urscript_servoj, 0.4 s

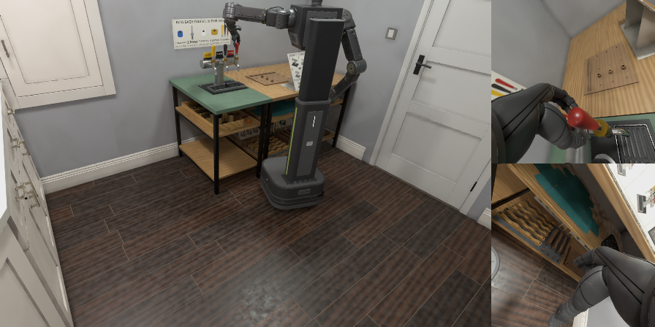R joints -39 13 0 82 1 -11 -2, 163 -298 660, -7 -19 -98, 99 13 -10, 81, tips 13 -10 103, 18 89 104, 3 90 105, -11 90 102, -24 88 86. L joints 98 62 -114 82 114 -42 -31, 575 346 1081, -3 2 -100, -78 63 3, 38, tips 12 -14 104, 20 -64 105, 5 -64 105, -8 -34 55, -18 -32 49. Torso joints 866. Base. Camera -1683 953 1515, 80 -26 -55, -28 -96 5
servoj([-0.6862, 0.2197, 0.0008, 1.4369, 0.0179, -0.1887, -0.0296]) # right
rq_move(0) # right
set_thumb([0.013, -0.010, 0.103]) # right
set_index([0.018, 0.089, 0.104]) # right
set_middle([0.003, 0.090, 0.105]) # right
set_ring([-0.011, 0.090, 0.102]) # right
set_little([-0.024, 0.088, 0.086]) # right
servoj([1.7170, 1.0890, -1.9914, 1.4298, 1.9942, -0.7389, -0.5442]) # left
rq_move(136) # left
set_thumb([0.012, -0.014, 0.104]) # left
set_index([0.020, -0.064, 0.105]) # left
set_middle([0.005, -0.064, 0.105]) # left
set_ring([-0.008, -0.034, 0.055]) # left
set_little([-0.018, -0.032, 0.049]) # left
set_torso([0.866])
set_base([0.000, 0.000, 0.0000])

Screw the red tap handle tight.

servoj([-0.6849, 0.2197, 0.0005, 1.4361, 0.0177, -0.1898, -0.0296]) # right
servoj([1.7670, 1.0940, -2.0351, 1.7234, 1.0489, -0.8826, 1.0675]) # left
rq_move(135) # left
set_index([0.020, -0.065, 0.105]) # left
set_little([-0.018, -0.033, 0.050]) # left
set_base([0.000, 0.000, 0.0004])
